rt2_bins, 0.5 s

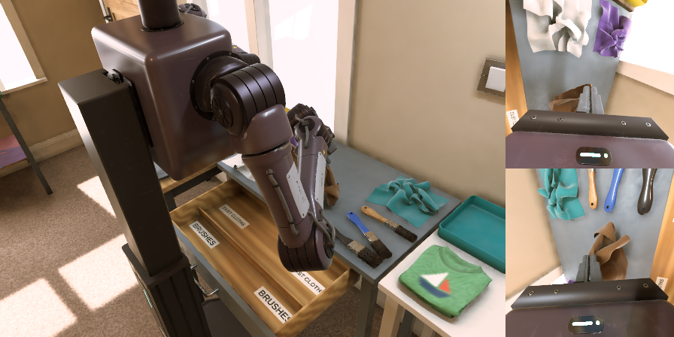R 420 -83 969, 49 0 -87, -87 0 -49, 2. L 406 125 998, 56 0 -83, 83 8 55, 2. Base. Camera -241 -683 1613, 45 67 -59, 78 -61 -10

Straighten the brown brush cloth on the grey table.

0 163 127 169 127 87 128 247 173 128 154 139 98 115 249 128 128 128
